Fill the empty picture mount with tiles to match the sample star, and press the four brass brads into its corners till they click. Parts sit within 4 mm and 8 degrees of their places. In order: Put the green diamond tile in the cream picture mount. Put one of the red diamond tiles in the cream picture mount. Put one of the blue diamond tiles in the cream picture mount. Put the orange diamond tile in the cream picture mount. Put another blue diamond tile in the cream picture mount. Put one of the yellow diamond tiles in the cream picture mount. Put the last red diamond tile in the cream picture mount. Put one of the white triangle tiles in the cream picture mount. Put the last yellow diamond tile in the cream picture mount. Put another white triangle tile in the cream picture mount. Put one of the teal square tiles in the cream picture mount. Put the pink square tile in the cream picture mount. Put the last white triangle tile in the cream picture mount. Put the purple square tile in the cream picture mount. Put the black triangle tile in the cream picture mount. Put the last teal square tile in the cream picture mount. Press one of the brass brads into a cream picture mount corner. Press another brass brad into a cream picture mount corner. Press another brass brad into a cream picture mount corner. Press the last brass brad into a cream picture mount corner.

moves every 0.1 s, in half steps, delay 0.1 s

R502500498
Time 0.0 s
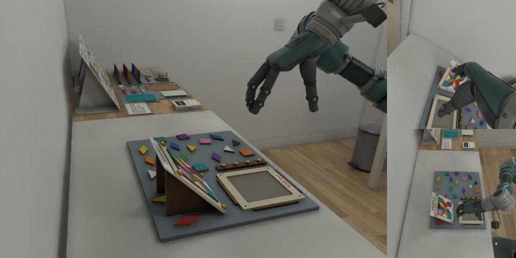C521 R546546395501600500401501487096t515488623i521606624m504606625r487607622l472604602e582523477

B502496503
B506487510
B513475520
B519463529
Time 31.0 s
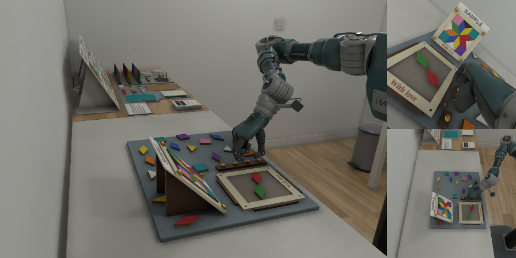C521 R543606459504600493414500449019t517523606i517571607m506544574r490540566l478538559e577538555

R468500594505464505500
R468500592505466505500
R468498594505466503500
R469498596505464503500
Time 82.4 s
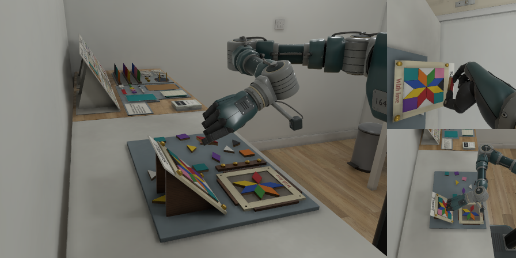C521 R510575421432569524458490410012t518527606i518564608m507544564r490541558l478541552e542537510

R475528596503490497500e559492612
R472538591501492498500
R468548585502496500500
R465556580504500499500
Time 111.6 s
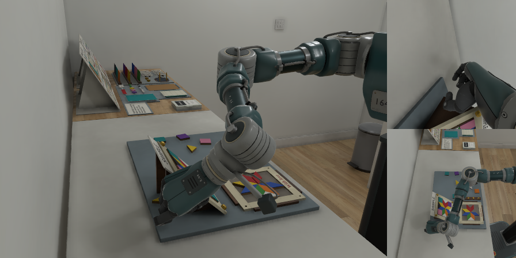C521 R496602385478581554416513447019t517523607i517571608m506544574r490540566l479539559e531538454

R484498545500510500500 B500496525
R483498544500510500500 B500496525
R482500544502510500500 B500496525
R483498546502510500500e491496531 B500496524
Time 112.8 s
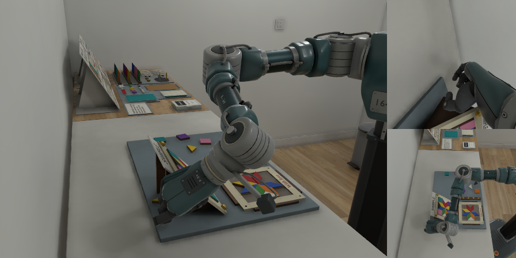C521 R496602386478581555416513447019t517523607i517571608m506544574r490540566l479539559e522537453

R486498538500508500500 B500497521
R486498535500508500500 B500497520
R486498533500508500500 B499497519
R487498534500508500500 B499497518
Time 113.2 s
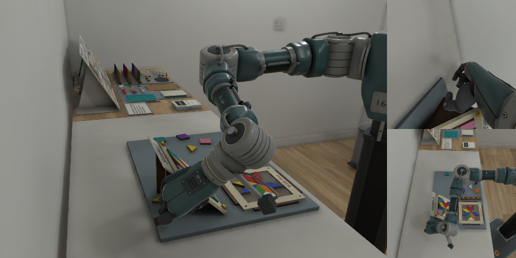C521 R496602385478581554416513447019t517523607i517571608m506544574r490540566l479539559e519537453

R490498532500506500500e495496519 B500497517
R490498530499506502500e495496517 B500497516
R489498526499506502500e495496522 B500497515
R491500526500506500500 B500498514
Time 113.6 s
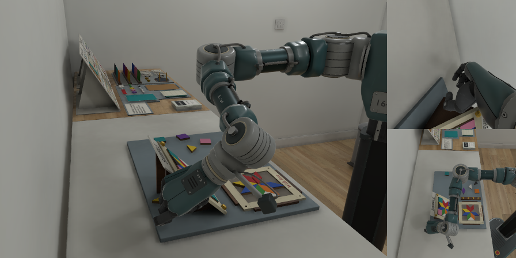C521 R496602385478581554416512447019t517523607i517571608m506544574r490540566l479539559e517536453

R492500523500506500500 B500498512
R493500521 B500498511
R495498520500504500500 B500498511
R496498518 B500499510
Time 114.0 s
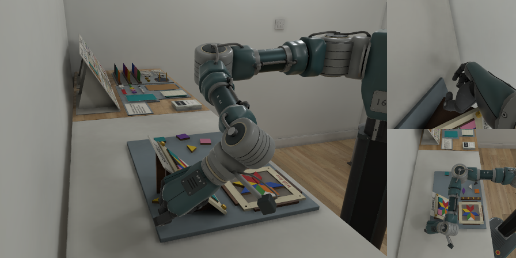C521 R496602385478581554416512447019t517523607i517571608m506544574r490540566l479539559e516536452

R496498513500504500500 B500499508
R496498512 B500499506
R497498510 B500499505
R500498509500502500500 B500499504
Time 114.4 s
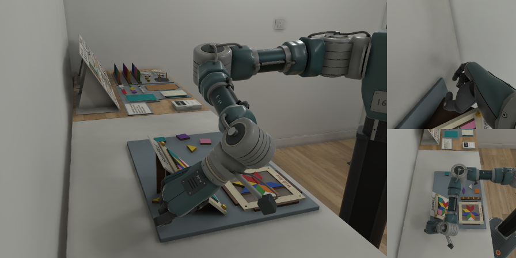C521 R496602385478581554416513447019t517523607i517571608m506544574r490540566l479539559e515536452

R501498507 B500500503
hold
hold
hold
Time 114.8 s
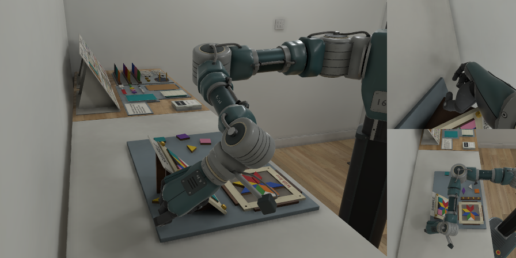C521 R496602385478581554416513447019t517523607i517571608m506544574r490540566l479539559e515536452

hold
R497480496503490499500
R491458491504478497500
R489442483504466493500
R486438475507454490500
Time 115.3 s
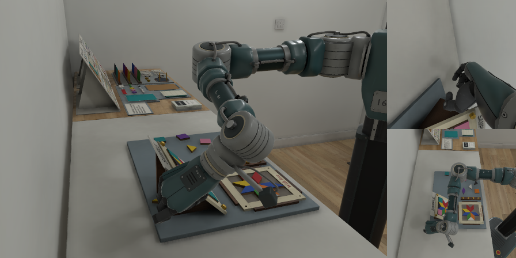C521 R495598384475581553421514441019t517523607i517571608m506544574r490540566l479539559e515534453

R485440468507448490500
R484442469505448491500
R470436493503446495500e495474545
R451432520502446496500
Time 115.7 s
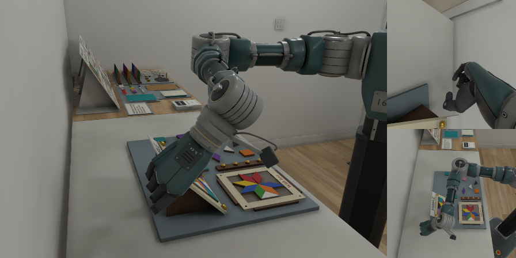C521 R491585377463581546449523417019t517523607i517571608m506544574r490540566l479539559e514529458

R437450539502446492500
R429476544503444486500
R438498537506442485500
R454512528507442486500
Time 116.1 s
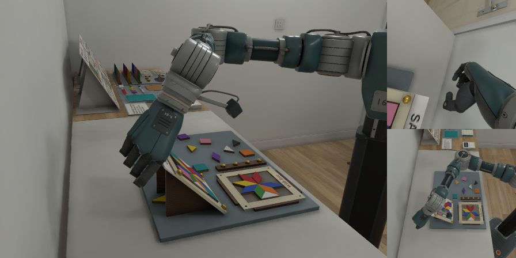C521 R479575382454583532483527405019t517523607i517571608m506544574r490540566l479539559e513526473

R469522520509444487500
R477526517511444488500
R481528515515442490500
R485530512515442492500
